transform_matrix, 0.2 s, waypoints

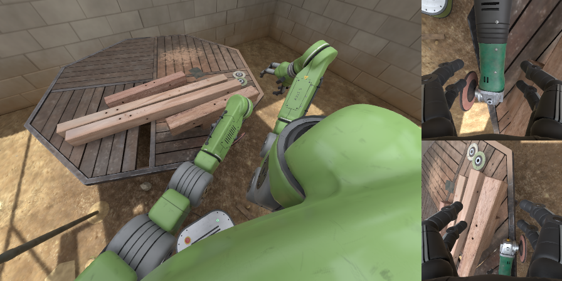R 480 -600 307, 62 -18 -76, -77 -33 -55, 88, tips 18 -53 147, 18 51 146, -18 52 147, -18 -52 147. L 433 -299 124, 24 8 -97, 93 26 26, 88, tips 19 52 147, 18 -51 147, -18 -52 147, -18 52 147. Camera 92 -41 738, 47 -27 -84, -50 -87 0
right matrix: 0.157 -0.766 0.624 0.480 -0.926 -0.333 -0.176 -0.600 0.342 -0.550 -0.762 0.307; gripper: 0.088; thumb: 0.018 -0.053 0.147; index: 0.018 0.051 0.146; middle: -0.018 0.052 0.147; ring: -0.018 -0.052 0.147
left matrix: -0.270 0.932 0.243 0.433 0.963 0.258 0.081 -0.299 0.013 0.255 -0.967 0.124; gripper: 0.088; thumb: 0.019 0.052 0.147; index: 0.018 -0.051 0.147; middle: -0.018 -0.052 0.147; ring: -0.018 0.052 0.147

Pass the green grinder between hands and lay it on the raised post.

right matrix: 0.157 -0.766 0.624 0.480 -0.926 -0.333 -0.176 -0.600 0.343 -0.550 -0.762 0.307; index: 0.018 0.052 0.146
left matrix: -0.273 0.931 0.242 0.443 0.962 0.265 0.066 -0.293 -0.003 0.251 -0.968 0.089; middle: -0.018 -0.051 0.147
